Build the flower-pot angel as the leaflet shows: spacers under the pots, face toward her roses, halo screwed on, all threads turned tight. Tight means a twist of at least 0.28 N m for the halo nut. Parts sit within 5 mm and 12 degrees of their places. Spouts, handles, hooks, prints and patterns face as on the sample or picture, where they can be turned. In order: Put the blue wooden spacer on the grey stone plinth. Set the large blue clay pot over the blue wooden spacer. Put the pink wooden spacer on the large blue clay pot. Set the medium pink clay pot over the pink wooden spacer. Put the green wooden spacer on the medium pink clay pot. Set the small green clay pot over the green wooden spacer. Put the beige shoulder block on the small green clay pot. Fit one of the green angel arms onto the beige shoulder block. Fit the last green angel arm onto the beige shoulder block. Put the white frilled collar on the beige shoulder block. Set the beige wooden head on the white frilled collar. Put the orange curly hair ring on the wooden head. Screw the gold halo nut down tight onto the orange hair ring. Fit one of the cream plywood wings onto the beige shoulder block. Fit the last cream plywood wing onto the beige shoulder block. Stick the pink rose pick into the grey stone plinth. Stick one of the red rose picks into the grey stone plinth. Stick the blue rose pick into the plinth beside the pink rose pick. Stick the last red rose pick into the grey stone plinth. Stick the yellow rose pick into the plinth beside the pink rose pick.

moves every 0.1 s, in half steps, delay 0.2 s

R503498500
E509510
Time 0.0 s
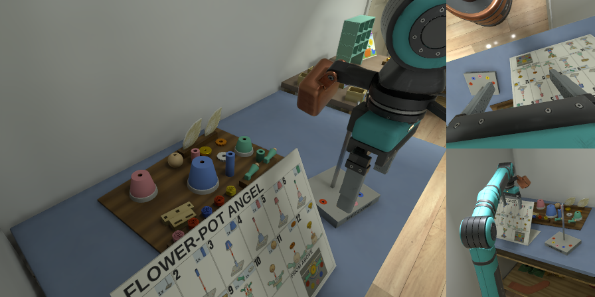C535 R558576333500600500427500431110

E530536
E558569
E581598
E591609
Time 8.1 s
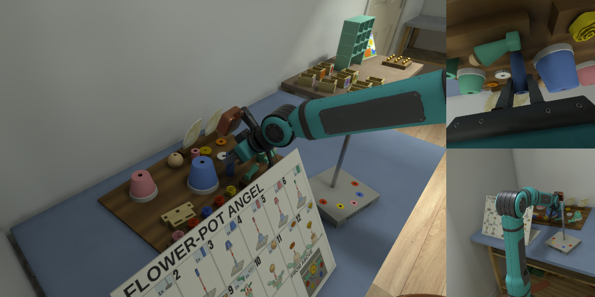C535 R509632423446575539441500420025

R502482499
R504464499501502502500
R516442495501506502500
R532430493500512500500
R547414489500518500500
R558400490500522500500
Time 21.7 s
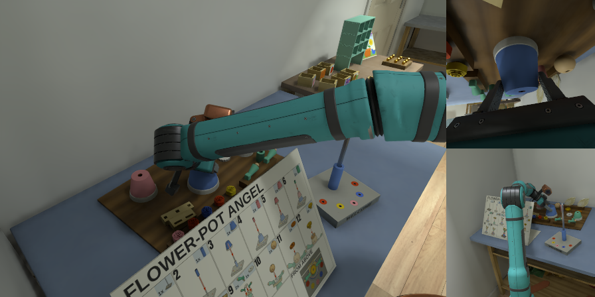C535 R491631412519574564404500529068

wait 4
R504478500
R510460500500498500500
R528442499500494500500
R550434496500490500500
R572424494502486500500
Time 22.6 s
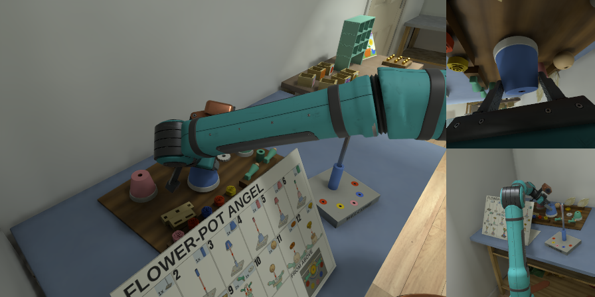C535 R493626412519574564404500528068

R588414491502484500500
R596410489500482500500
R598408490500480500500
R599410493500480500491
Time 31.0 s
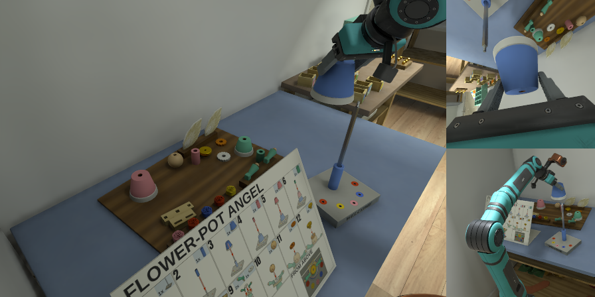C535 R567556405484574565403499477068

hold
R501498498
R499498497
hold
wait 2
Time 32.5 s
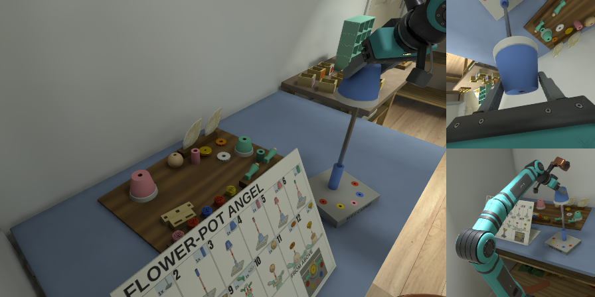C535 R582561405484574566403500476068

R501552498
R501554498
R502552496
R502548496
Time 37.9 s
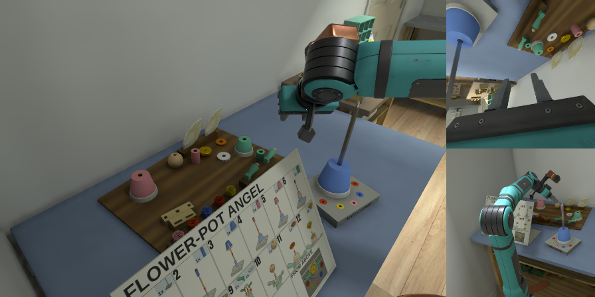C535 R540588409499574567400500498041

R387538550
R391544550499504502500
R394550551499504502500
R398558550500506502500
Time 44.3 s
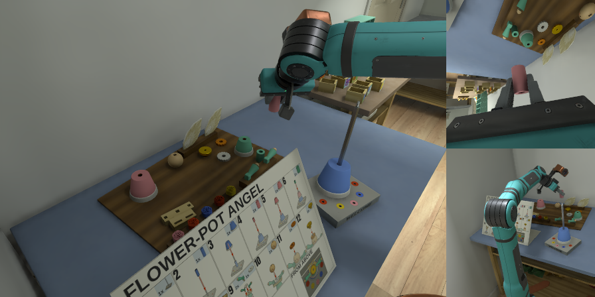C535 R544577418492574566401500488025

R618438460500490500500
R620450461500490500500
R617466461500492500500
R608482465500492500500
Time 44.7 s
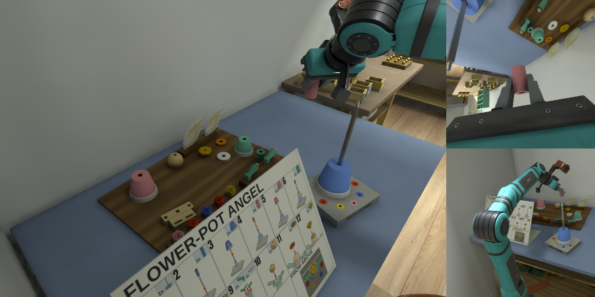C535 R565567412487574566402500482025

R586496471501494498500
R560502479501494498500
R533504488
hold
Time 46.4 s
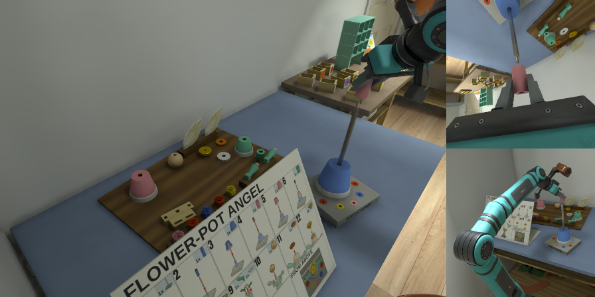C535 R583566406484574565403500477025

R501528498
R501526498
R501526498
R501534498
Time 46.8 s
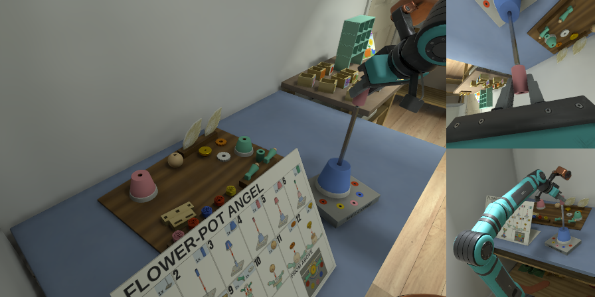C535 R582571406484574565403500477025

R501548498
R503562499
R504576497
R502582496
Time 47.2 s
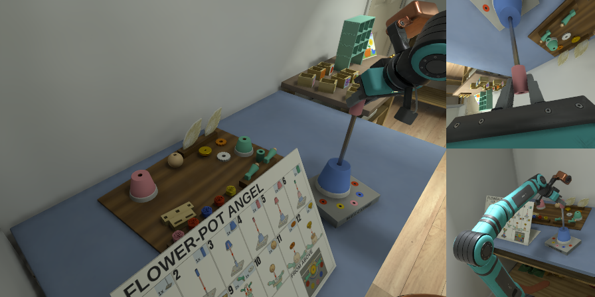C535 R582579406484574565403500477025

R502586496
R501586498
R501586498
R501584498
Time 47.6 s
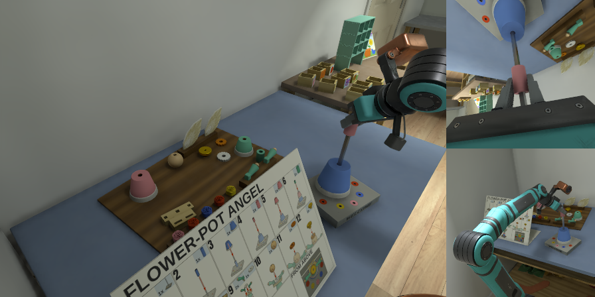C535 R582596406484574566403500477025

R501582498
R501570498
R501554498
R502538496
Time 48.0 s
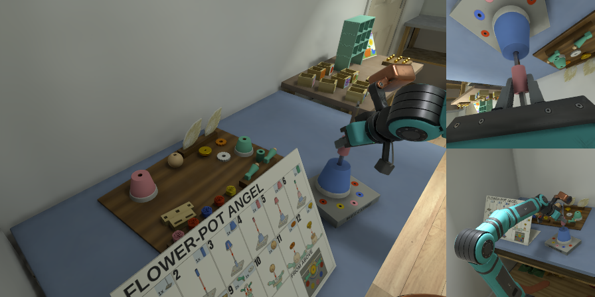C535 R582610406484574565403500477025

R503524499
R503514499
hold
hold
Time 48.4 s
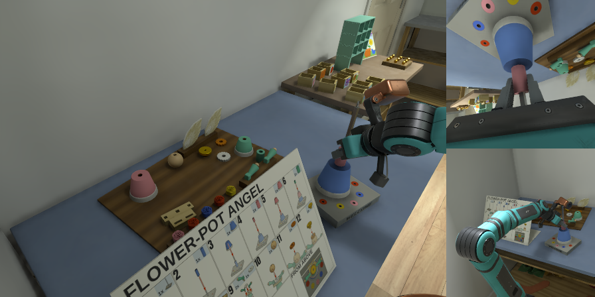C535 R582615406484574565403500477025

R501500498500500500510
hold
R501498498
hold
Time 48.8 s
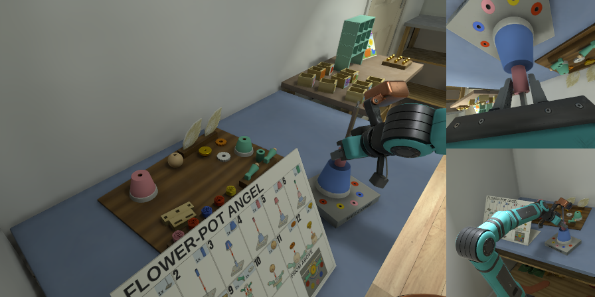C535 R582615406484574565403500477035

R502494496
R504486484
R508474468
R512460452
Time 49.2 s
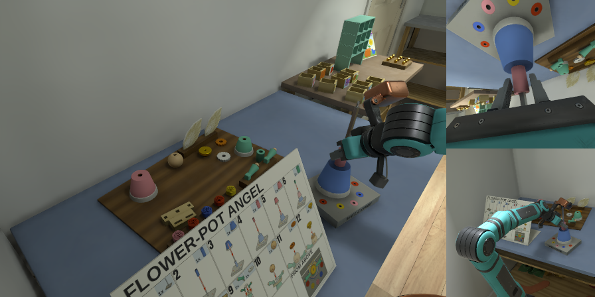C535 R583614405484574565403500477035

R514448444500500500538
R509432446
R497420455
R461420470
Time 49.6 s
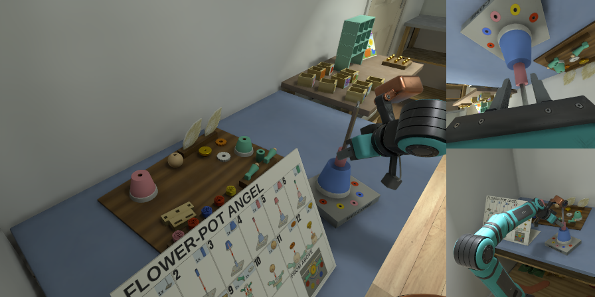C535 R584606396484574566403500477061

R421432483
R388452493
R375466497
R371476500
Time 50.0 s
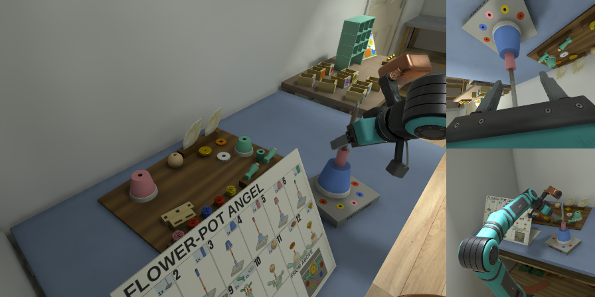C535 R574594392485574565403500477073

R369480499499500502500
R368484501
R369484499
R371486500
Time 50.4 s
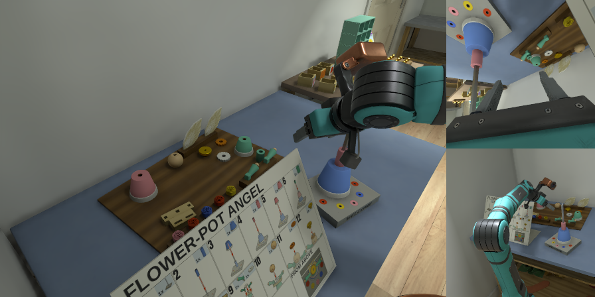C535 R548590392485574565403500477073

R371484500
R373486501
R371486500
R370488501
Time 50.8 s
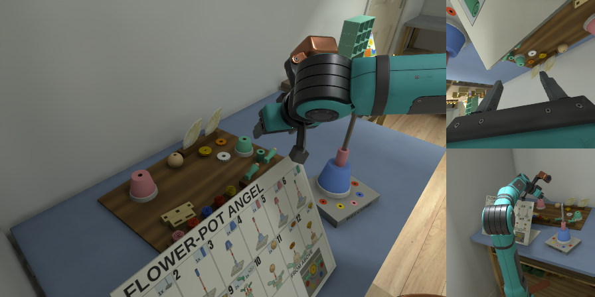C535 R525588393485574565403500477073

R370492501
R371500504
R374512508
R377524510
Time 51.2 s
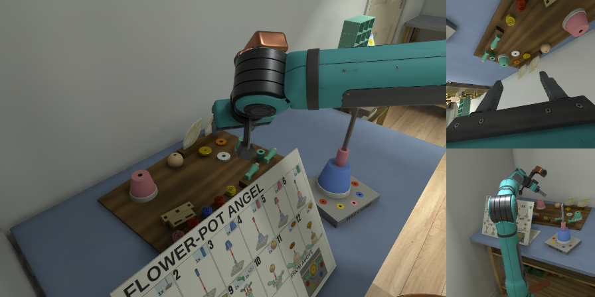C535 R502587393485574565403500477073

R380536513
R384548513
R390560516
R398572518
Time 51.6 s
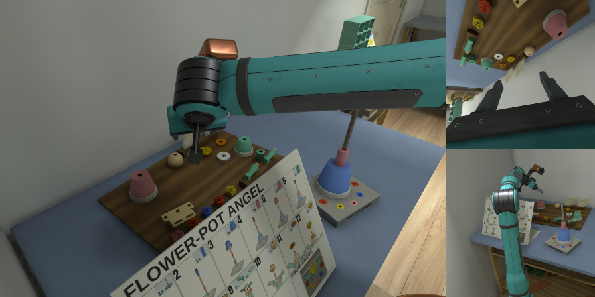C535 R483593395485574565403500477073

R403578521
R409584522
R412586521
R422584520
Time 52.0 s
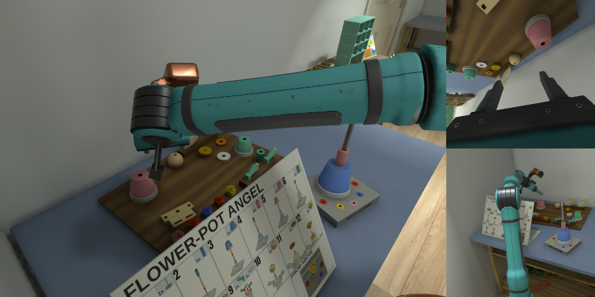C535 R463609399485574565403500477073

R430574517
R448556513
R463538510
R481520506
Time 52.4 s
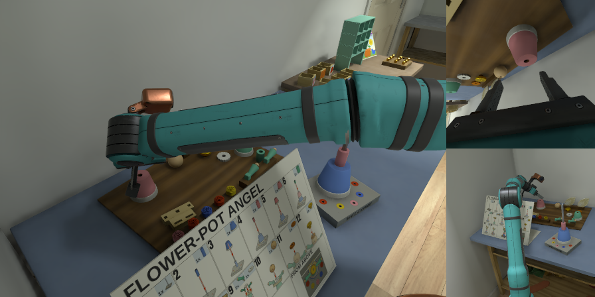C535 R451622402485574565403500477073

hold
R500498500
hold
hold
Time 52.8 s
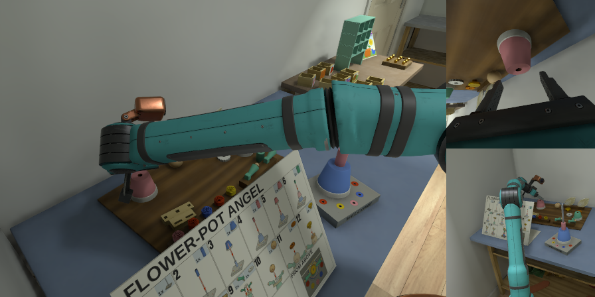C535 R449624402484574565403500477073

R502510501
R502524501
R502538501
R503542499
R503536499
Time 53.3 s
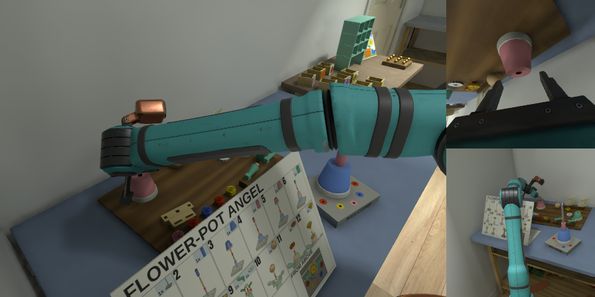C535 R449627402484574565403500477073

R503526499
R503512499
hold
hold
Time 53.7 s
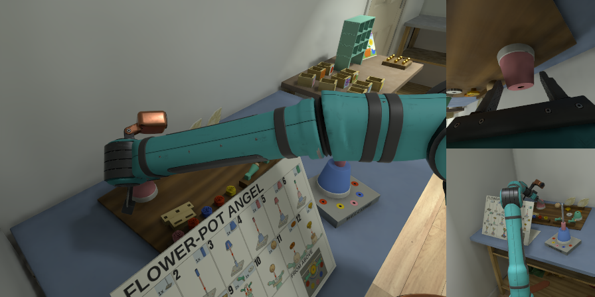C535 R449633402484574565403500477073

R503498499500500500493
hold
R502498501500500500493
R502496501
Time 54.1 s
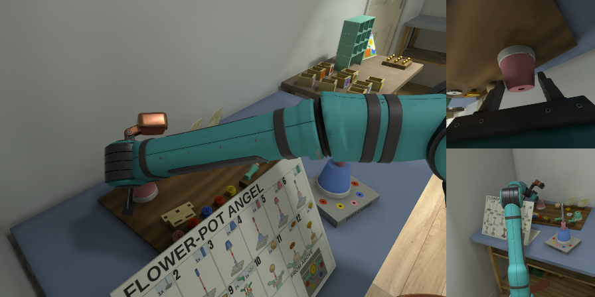C535 R449634402484574565403500477066

R502496501500500500493
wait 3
R503496499500500500493
hold
R504494500
hold
hold
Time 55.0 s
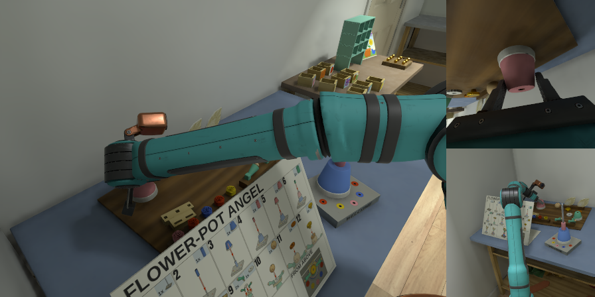C535 R449634402485574565403500477058

R504478500
R509460500
R530442503
R555432502
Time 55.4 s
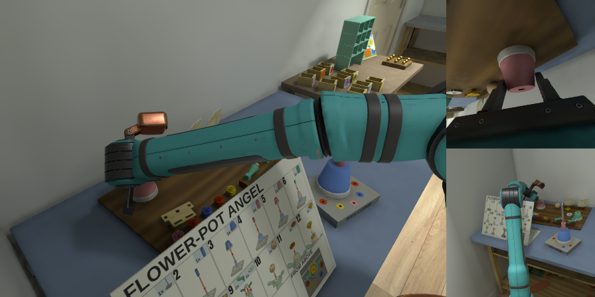C535 R449631402485574565403500477058

R580424504
R596416503
R605412507
R612412508
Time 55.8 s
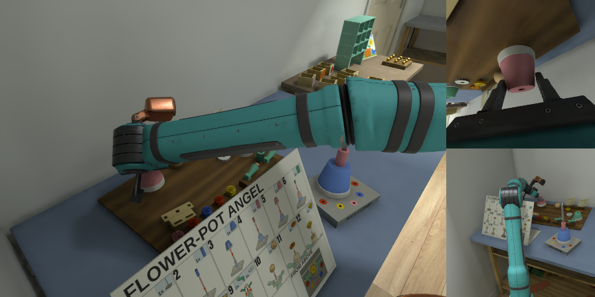C535 R458621403484574565403500477058

R613414509
R616418508
R618422509
R617422511
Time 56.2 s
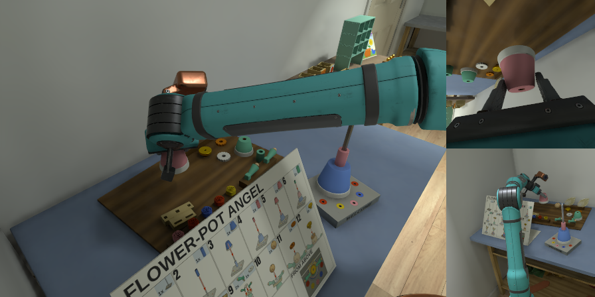C535 R480604404484574565403500476058

R617422511
R619424512
R620424513
R620426513
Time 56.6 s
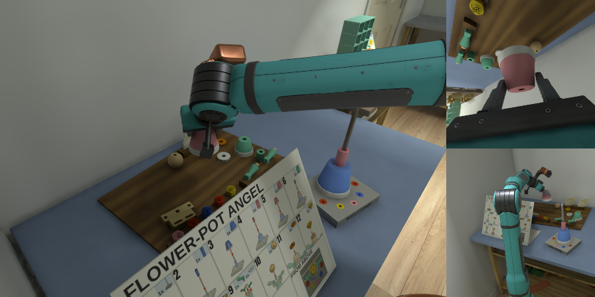C535 R497593406484574565403500477058

R619426512
R620428510
R621426511
R622428509
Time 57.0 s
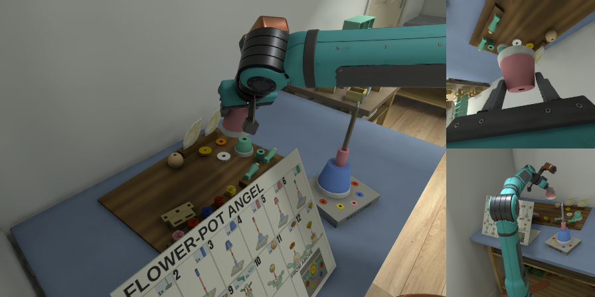C535 R518580408484574565403500476058

R623432507
R625438504
R627444501
R629452497
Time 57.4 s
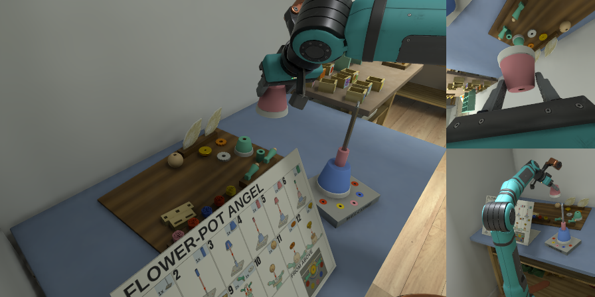C535 R539569410484574565403500476058

R625462493
R613470489
R589482487
R563488489
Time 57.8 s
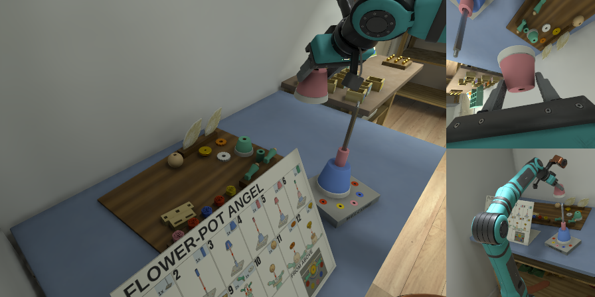C535 R564560409484574565403500476058

R535494494
R515498497
R505498498
hold
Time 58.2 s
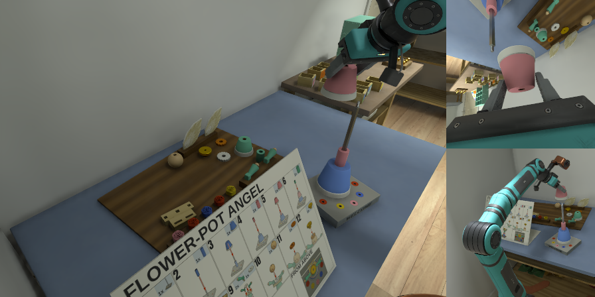C535 R572559408484574565403500477058

hold
R520496492
R539498487
R556504480
R559514479502500501500
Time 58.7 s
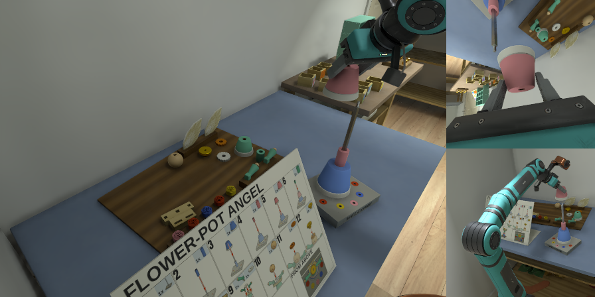C535 R574559407485574565403500477058

R544530485
R525540491
R511550497
R503552499
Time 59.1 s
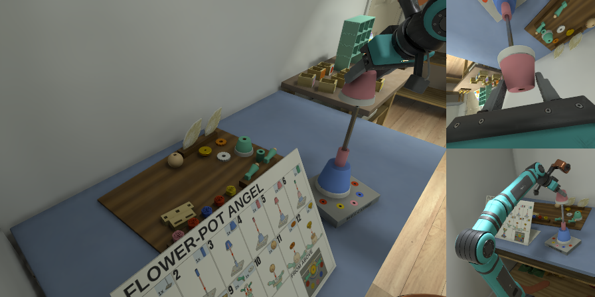C535 R582563405484574566403500477058

R501552498
R501552498
R502544496
R502536496
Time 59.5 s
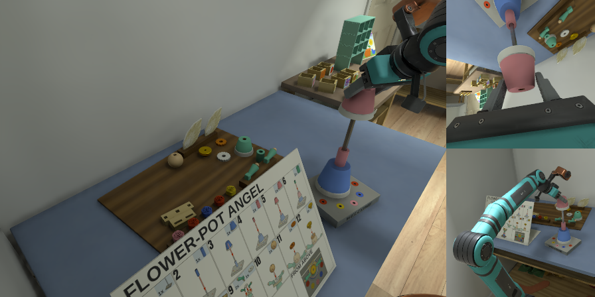C535 R583573405484574566403500477058

R502530496
R501528498
R501526498
R501530498
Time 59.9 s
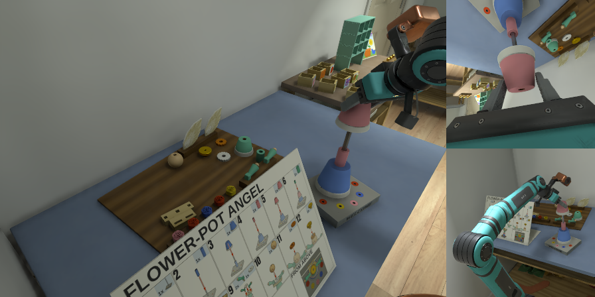C535 R583580405484574566403500477058

R503544499
R501560498
R501576498
R501582498
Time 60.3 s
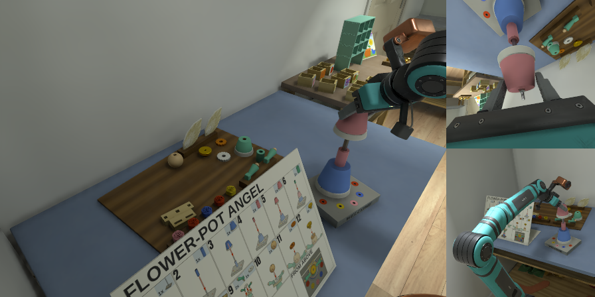C535 R583586405484574566403500477058

R501584498
R503582499
R501570498
R502556496
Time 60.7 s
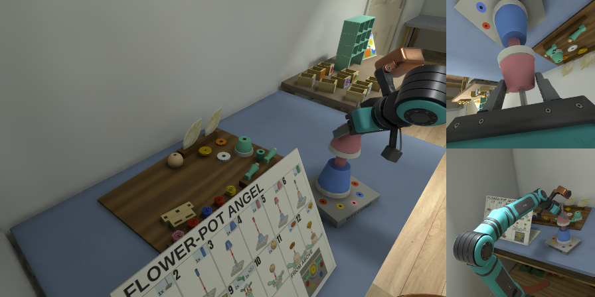C535 R583600405484574566403500477058

R502538496
R502526496
R501512498
hold
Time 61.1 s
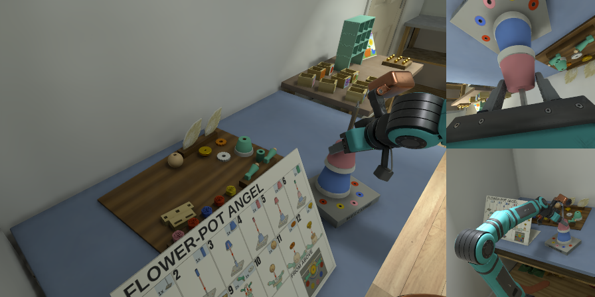C535 R583611405484574566403500477058

R503500499
R503498499
hold
hold
R501498498500500500513
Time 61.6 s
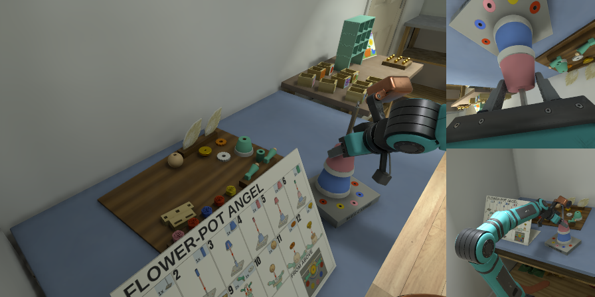C535 R583612405484574566403500477058

hold
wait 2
R502496496
R506486485
R509474471
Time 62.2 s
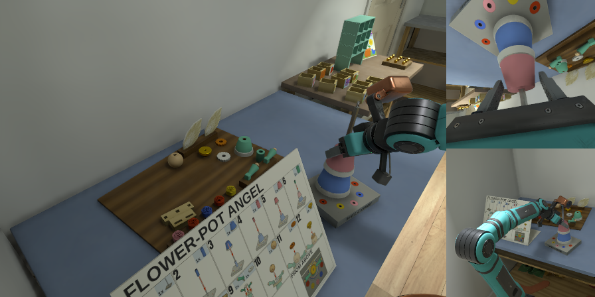C535 R583612405484574565403500477071

R512460452
R510450444498500499500
R496438448490498497500
R475426462480494494500
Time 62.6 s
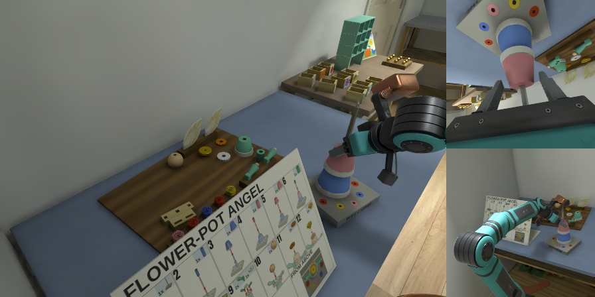C535 R584606398484574566403500477071

R452414475471492491500
R436406483465490489493
R429412490461488488500
R429424500458488488493
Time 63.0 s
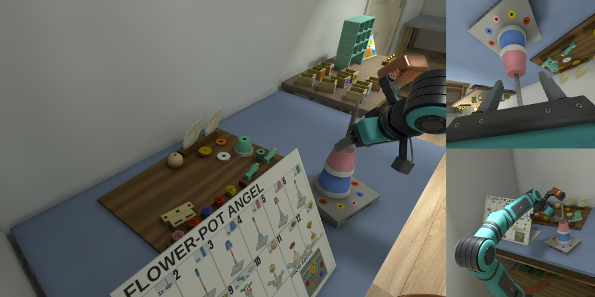C535 R579594393485582556404501474070

R433450512459488486500
R438476522458488485493
R443504535460488485500
R447524546460488483493
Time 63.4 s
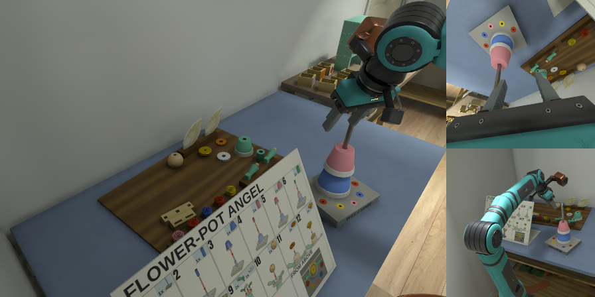C535 R567582393490594533406501467050

R451544555460490482500
R453560562461490481500
R457574568463490482500
R460580570464488482500
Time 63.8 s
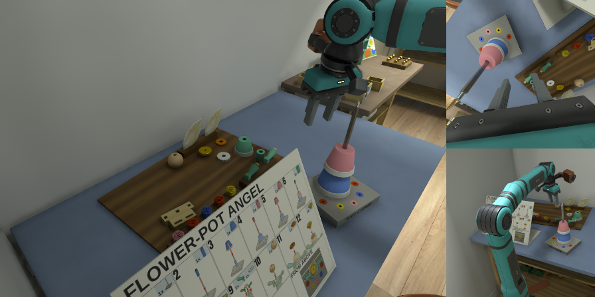C535 R556589403500600505409502459043

R461584572464488482500
R461586574465490481500
R460586573465490481500
R459584572467492483500
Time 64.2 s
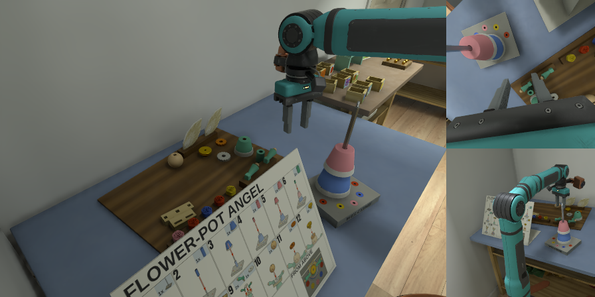C535 R550602414510599486412502453043

R460584571469492485500
R460584572473492486500
R464580566479492490500
R466572559483494491500
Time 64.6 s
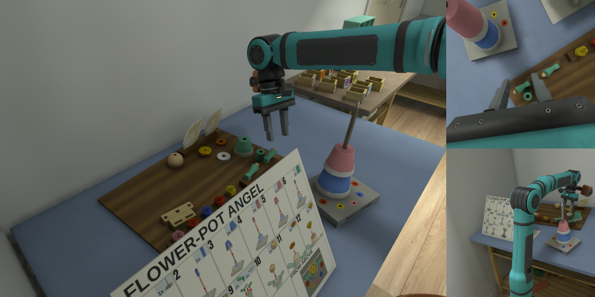C535 R542619429522591466415501447043

R475554544
R481538531
R492520517498500500500
R497508505500500500500
